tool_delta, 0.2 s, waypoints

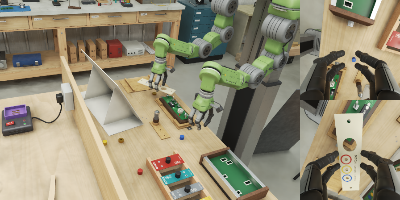R 103 742 1293, 0 100 0, -51 0 -86, 52, tips 18 -34 147, 18 34 147, -18 34 147, -18 -34 147. L 278 713 933, 0 100 0, -77 0 -64, 24, tips 18 20 147, 18 -20 147, -18 -20 147, -18 21 147. Base. Camera 837, 4 54 84, 100 -8 0

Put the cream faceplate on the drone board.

R553535500499500529485t500507499i500491498m500491498r500509498 L500500500500500500501t500500500i500501500m500500500r500500500 B500500500
